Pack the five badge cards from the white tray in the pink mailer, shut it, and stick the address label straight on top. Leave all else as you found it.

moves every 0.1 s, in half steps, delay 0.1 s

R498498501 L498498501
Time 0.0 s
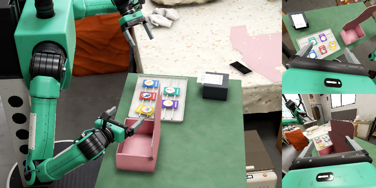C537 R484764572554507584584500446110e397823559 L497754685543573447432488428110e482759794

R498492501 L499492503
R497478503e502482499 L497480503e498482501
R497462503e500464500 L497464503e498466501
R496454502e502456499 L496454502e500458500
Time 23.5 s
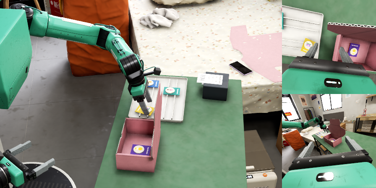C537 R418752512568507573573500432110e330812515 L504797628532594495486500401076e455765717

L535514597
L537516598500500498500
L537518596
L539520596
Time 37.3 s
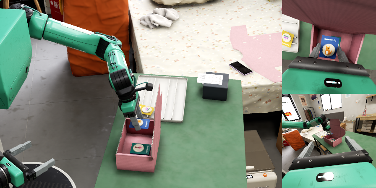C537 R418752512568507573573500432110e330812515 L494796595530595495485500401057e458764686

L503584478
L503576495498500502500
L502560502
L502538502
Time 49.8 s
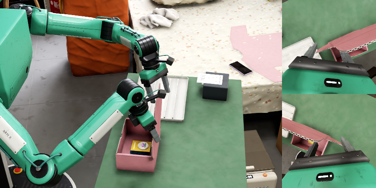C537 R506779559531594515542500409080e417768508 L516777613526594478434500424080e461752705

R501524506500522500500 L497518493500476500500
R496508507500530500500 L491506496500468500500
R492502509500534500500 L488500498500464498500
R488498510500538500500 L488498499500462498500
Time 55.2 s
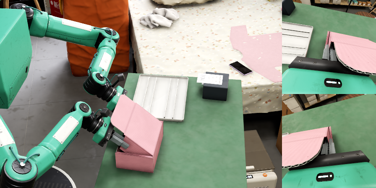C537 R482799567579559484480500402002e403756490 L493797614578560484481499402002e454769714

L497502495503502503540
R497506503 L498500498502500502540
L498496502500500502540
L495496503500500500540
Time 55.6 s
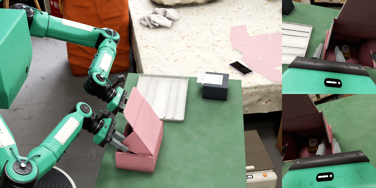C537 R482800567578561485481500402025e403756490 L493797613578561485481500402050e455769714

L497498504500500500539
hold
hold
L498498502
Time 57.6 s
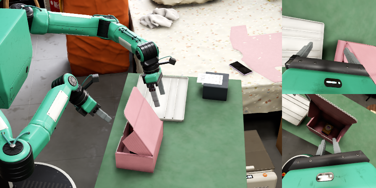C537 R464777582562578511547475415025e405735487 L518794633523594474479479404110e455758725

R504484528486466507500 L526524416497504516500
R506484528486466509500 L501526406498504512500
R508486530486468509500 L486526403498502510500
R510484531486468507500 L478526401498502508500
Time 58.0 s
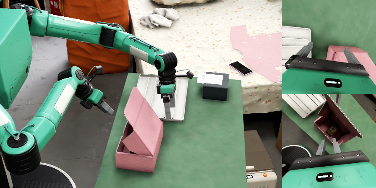C537 R465774588553583517569470434025e410730490 L525799616509595471480473406110e460758703

R508486530486466507500 L478526403498502508500
R508486528486466509500 L479526406498502510500
R508486528486466509500 L476526428498502508500
R508484528486468507500e527476526 L470528459497502503500
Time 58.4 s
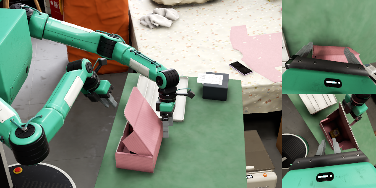C537 R467771594542588520585469456025e416726495 L522806595501595469481470406110e459759681

R507486526487472505500 L470526488
R506490522489478504500 L473520502
R501494513495488503500 L481514504500500500500
R499496504500496502500
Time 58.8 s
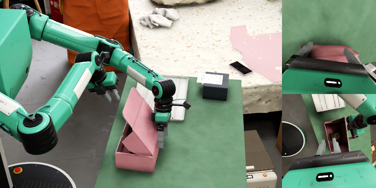C537 R469769599534592519593470479025e421722501 L516812589499595468481469407110e458763679

hold
hold
R511524498500498500500
R522552494498496500500
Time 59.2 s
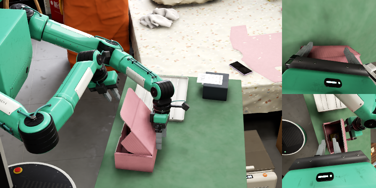C537 R469769600533592520594471480025e421721501 L515813589498595469481469407110e458764679

R522568490498496500500
R516570493500496500500
R501558496
R485544501
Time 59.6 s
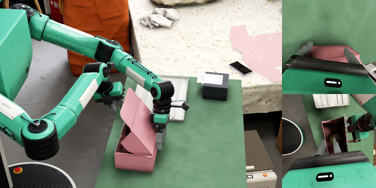C537 R474782598532593520594471484025e421729501 L515813589499595469481469407110e458764679

R478534506
R478536508e498514498
R478538508
R478538506
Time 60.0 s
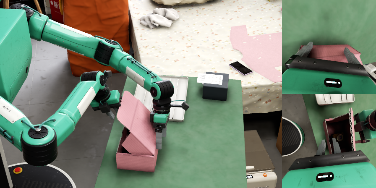C537 R470790598533592520594470483025e420733500 L515813589499595469481469407110e458764679

R480542506
R487544505
R497548503
R508550500
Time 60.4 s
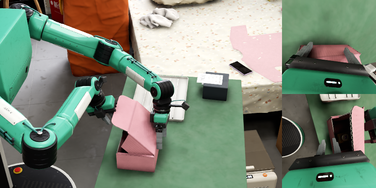C537 R466797599535592519593468483025e420737500 L516813589499595469482469407110e458764679

R512544501
R510526500
R493480503502498502500
R478436506e499462494
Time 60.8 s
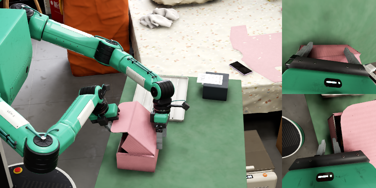C537 R468806599533592520594470484025e420742501 L516813589499595468482469407110e458764679

R470410508
R470400508
R477396503
R491398496500500498500
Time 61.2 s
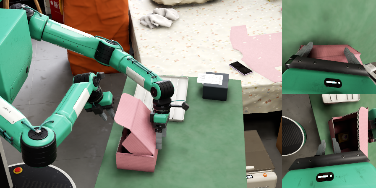C537 R463789599533592521594470484025e420732499 L515813589499595469481469407110e458764679

R526416481499500496500
R560434468499500494500e489468494
R580448460497500493500
R582456460498500491500
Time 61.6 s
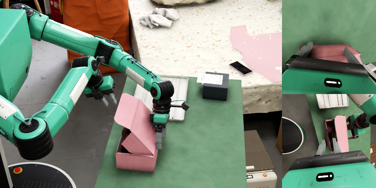C537 R468771595535591520593468484025e417723497 L515813589499595469481469407110e458764679

R566468467500500492500
R548476475499500494500
R525486487
hold
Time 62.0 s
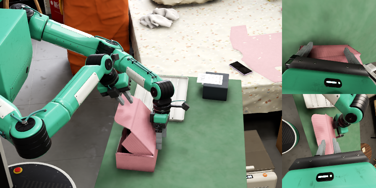C537 R483764588539590520592463485025e416721496 L515813589499595469481469407110e458764679

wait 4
R497498503
hold
hold
hold
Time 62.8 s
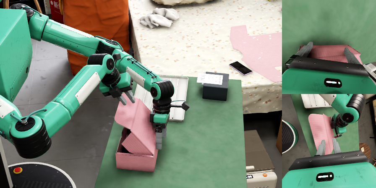C537 R484763587540590520591463484025e416721496 L515813589499595469481469407110e458764679

R497514503500498500540
R495530503500498500540
R487538503500498500540
R480536506500500500523
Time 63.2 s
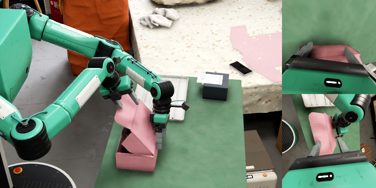C537 R483769588540590520592463486065e416724496 L515813589499595469481469407110e458764679

R478536506
R478538506e497512497
R480540506 Le503492496
R482540506
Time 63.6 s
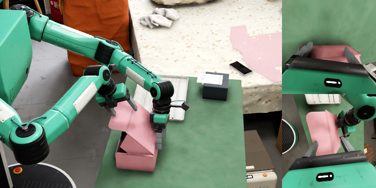C537 R479776588540590520592463485080e415726495 L515813589499595469481469407110e458764679

R485540503
R489544502
R498542502
R504542501
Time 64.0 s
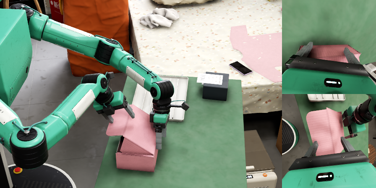C537 R477785589539590520592463485080e414730494 L515813589499595469481469407110e458763680

R515538499
R523534499
R533524497498500500500
R538514496500500502500
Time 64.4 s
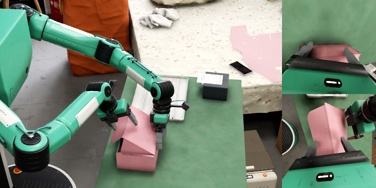C537 R480793588539590520592464485080e415734495 L515813589499595469481469407110e458763680

R536510495501500504500
R529508496501500506500
R517502497
hold
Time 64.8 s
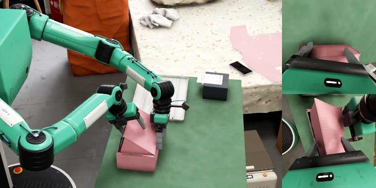C537 R487796587534592521594468485080e418736498 L515813589499595469481469407110e458763680

hold
R502502500501500506500
R502508500503500515500
R504514501503500523500
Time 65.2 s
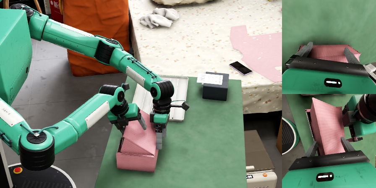C537 R487797587531593521595472485080e418736498 L515813589499595469481469407110e458763680

R502516502504500528500
R499518504505500526500
R493518505504500521500
R487522503502500519497
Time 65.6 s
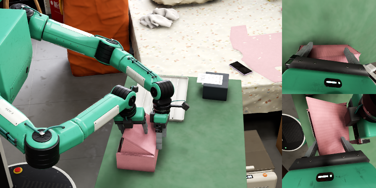C537 R488799587513596524598490484081e421737501 L515813589499595469481469407110e458763680

R481524504503500517509
R476524505504498521500
R478524506504498528500
R483524505504500528500
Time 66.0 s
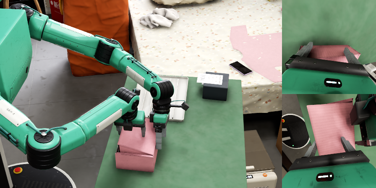C537 R484802587503596526599502485081e422739503 L515813589499595469481469407110e458763680

R487528505503500525500
R489528504502500521500
hold
hold
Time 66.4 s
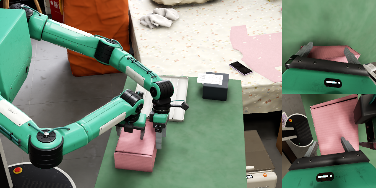C537 R483805588493596527598512484079e424741504 L515813589499595469481469407110e458763679

hold
R493490503501500506460 L508470502500500500460
R496474501501502506460 L518442502498498500460
R501460496502512502460 L519416508492490500460
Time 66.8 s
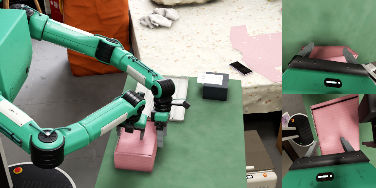C537 R483804588491596527598514484067e424741505 L517809589499595468481469407091e458762679

R504456493500522498460 L514402519485484501460
R504464489498524498460 L514408538482478500500
R507476487498526498500 L519428557477474501500
R511484488498526498500e492486490 L524460579477474501500
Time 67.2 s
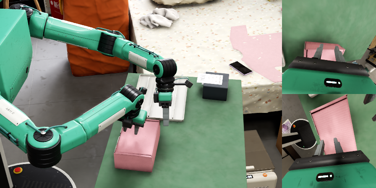C537 R484796585496596528594513469023e423737503 L520790595504591458493458409040e461757687

R511488488499526496500 L528486592477474501500
R509490486497526495500 L530498598477476501500e482530594
R507490485499526496500 L530502600479476502500
R507490485499526496500 L530502600479476502500
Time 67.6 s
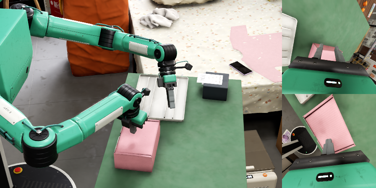C537 R487794582504596527586510451000e420735500 L527786615512582445510444418040e458762708

R508492483498526498500 L532502599477476501500
R508492483498526498500 L532502599479476502500
R509492486499526496500 L532502599479476502500
R507492485499526496500 L532500599479476502500
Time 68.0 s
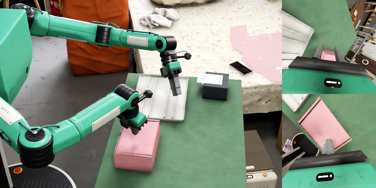C537 R489793578512596524575508434000e418733498 L534787636522573436525432431040e451769726

R508492483497526495500 L530500600479476502500
R508492483497526495500 L530502600479476502500e466514552
R508492483499526496500 L532502601479476502500e468510546
R508492483499526496500 L532500601480476500500
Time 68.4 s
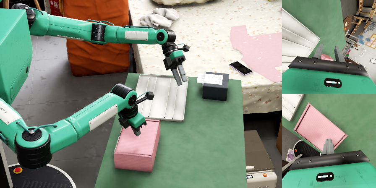C537 R491791575519596520561504421000e417732496 L541787659534563430537422449040e443773739

R508492483499526496500 L532500599480476500500
R508492483498526498500 L532500601479476502500
R508492481498526498500 L532500601479476502500
R506492483499526496500 L532500599479476502500
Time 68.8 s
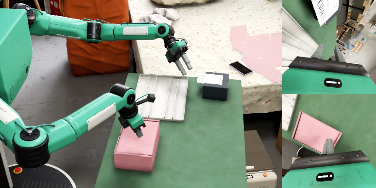C537 R494790571525596514544502410000e416731495 L548788681546551428545416469040e435776748

R505492485499522496500 L529500594482476500500
R504494489498518498500 L523500576486480499500e489502512
R502496490498512498500 L517500557488486499500
R499498494500506498500 L510498531494492501500
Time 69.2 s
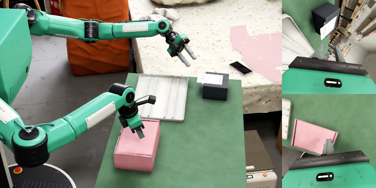C537 R495789568529595509529500404000e415730495 L554788700558542430549414488040e431777752

hold
hold
hold
hold
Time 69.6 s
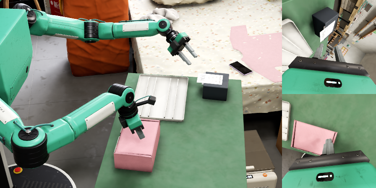C537 R495789568530595509528500404000e415730495 L555788702559541431549414491040e430777752

R498498500
R498498498
L497496497
R498498498
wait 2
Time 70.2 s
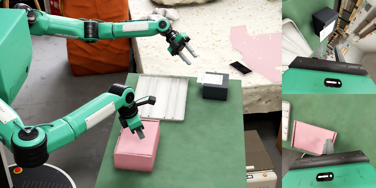C537 R495789567530595509528500404000e415730494 L555788702559541431549414490040e430777752

hold
L501516496498500491500
L506536491495502483500
L513552488495504476500
L515556485494504472500
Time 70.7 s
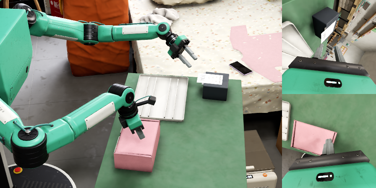C537 R495789567530595509528500404000e415730494 L556792701561537429544411491040e429781750

L519544476495502476500
L523524470495500483500
L522506472497500487500
L518502475498500491500
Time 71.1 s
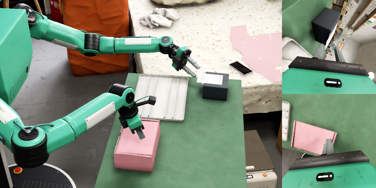C537 R495789567530595509528500404000e415730494 L561802696565522427527404494040e432790736

L510498484
L501498494500498498500
hold
hold
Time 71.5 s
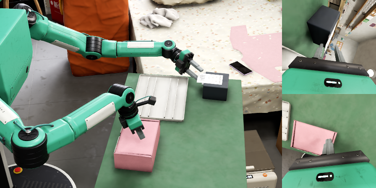C537 R495789567530595509528500404000e415730494 L564802693565520427524403495040e434790734

hold
hold
L498498500500500500460
hold
hold
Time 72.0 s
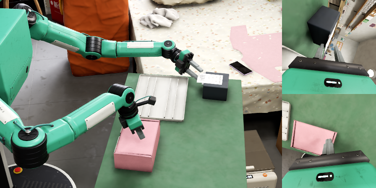C537 R495789567530595509528500404000e415730494 L564802694566520427524403495025e433790734

hold
hold
L498496500
hold
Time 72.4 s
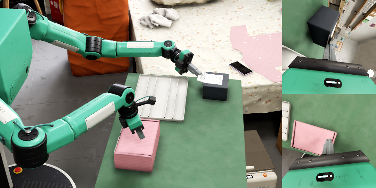C537 R495789567530595509528500404000e415730494 L563802694566520427524403495000e433790734

hold
hold
L495468503500500498500
L491440502499500496500e497488524
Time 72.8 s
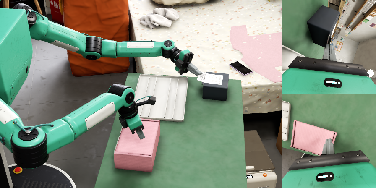C537 R495789567530595509528500404000e415730494 L563801694566520427524403495000e433790734

R496496499e505494503 L474424486499500494500
L458428467499500494500
L445452441
L437482423498500498500
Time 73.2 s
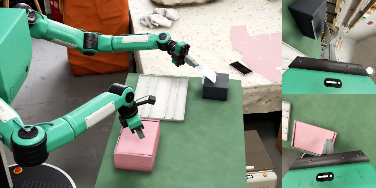C537 R495788567530595509528500404000e415729494 L557787689567517427520402495000e429788741

L434494415498498498500
L434494417498498498500e474516517
L432494416498500498500e482508517
L432494416498500498500
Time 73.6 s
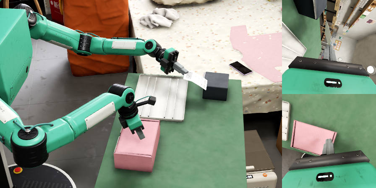C537 R495789567530595509528500404000e415729494 L543786670568516428519402496000e422792746

L432494416
L432498416498500498500
L432498414499500496500e479550455
L432498414e473564435
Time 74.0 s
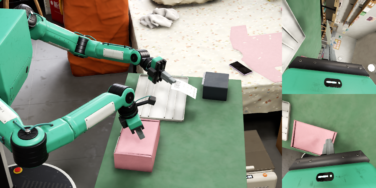C537 R495789567530595509528500404000e415730494 L529786652568514428517401497000e419795747

L432496414e471566426
L434498417500498498500
L434500417
L434500417498498498500
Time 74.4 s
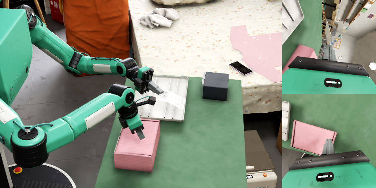C537 R495789567530595509528500404000e415730494 L515786633569513429516401497000e412810731

L432502416e457550413
L432502416499500496500e454544410
L433502418e452538410
L433502418e449532412
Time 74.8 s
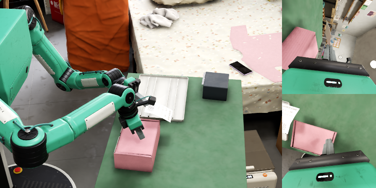C537 R495789567530595509528500404000e415729494 L501787614570511429514401498000e402821712

L433502418498498498500e449526414
L437500421e448518417
L446500435e455512431
L460500455500500498500
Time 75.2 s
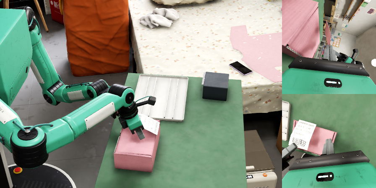C537 R495789567530595509528500404000e415730494 L488788597571510430513401498000e390827693

L478500477
hold
hold
hold
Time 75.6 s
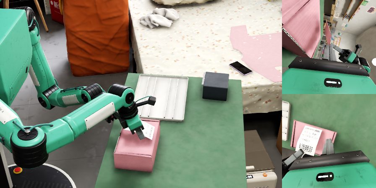C537 R495789567530595509528500404000e415730495 L484788592571510430512401498000e386828687

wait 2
L499498504
hold
L499498504
hold
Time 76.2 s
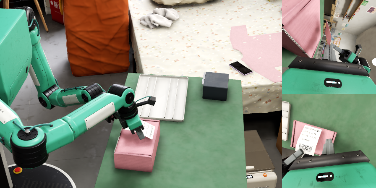C537 R495789567530595509528500404000e415730494 L484788592571510430512401498000e386828687

hold
R506508522 L493514505
R511518543 L489530506498500498500
R519528563498502500500 L486538507499500496500
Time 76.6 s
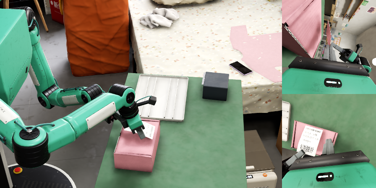C537 R496790570530595509528500404000e416730496 L483790593571510430512401498000e385828688

R524532570 L486538507
R520536568 L486536507498500498500
R517540557e539514547 L488530508498502498500
R511540537e524518532 L491516504
